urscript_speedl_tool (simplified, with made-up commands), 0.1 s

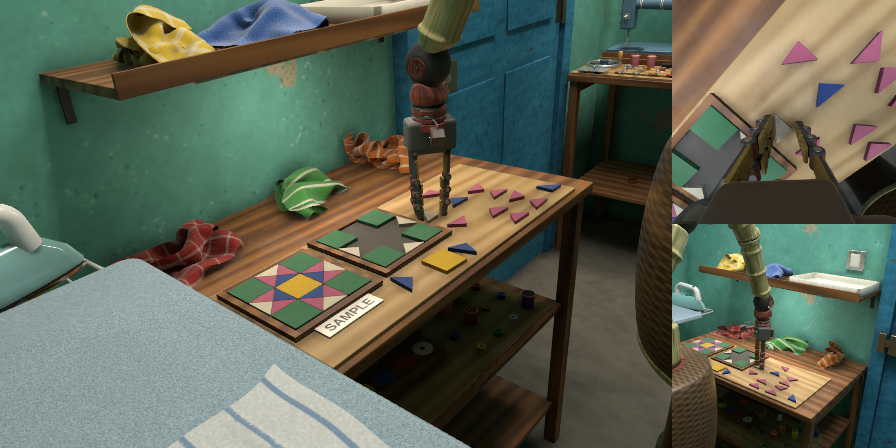R 147 479 1057, 0 100 0, 100 0 8, 35. Camera 1273, -4 43 90, 100 9 0

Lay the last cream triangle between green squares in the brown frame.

speedl(in_tool([0.000, 0.000, 0.000, 0.00, 0.00, 0.00]), a=5)
rq_move(212)
